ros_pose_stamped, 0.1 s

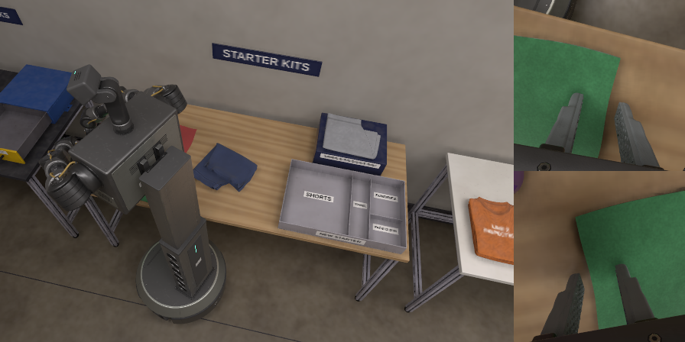R 554 -165 25, -3 -1 -100, -94 -34 3, 34. L 500 -5 24, -3 -1 -100, 94 34 -3, 34. Base. Camera -756 520 1681, 27 -52 -81, -85 -52 5
right_pose: {position: {x: 0.5541, y: -0.1655, z: 0.0255}, orientation: {x: 0.820, y: -0.573, z: -0.008, w: 0.012}}
right_gripper: {position: 0.0338}
left_pose: {position: {x: 0.5002, y: -0.0054, z: 0.0245}, orientation: {x: -0.573, y: -0.820, z: 0.013, w: 0.009}}
left_gripper: {position: 0.0340}
base: {forward: 0.0000, left: 0.0000, turn_left: 0.000}

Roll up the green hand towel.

right_pose: {position: {x: 0.5536, y: -0.1648, z: 0.0223}, orientation: {x: 0.820, y: -0.573, z: -0.008, w: 0.012}}
left_pose: {position: {x: 0.4998, y: -0.0047, z: 0.0213}, orientation: {x: -0.572, y: -0.820, z: 0.013, w: 0.009}}
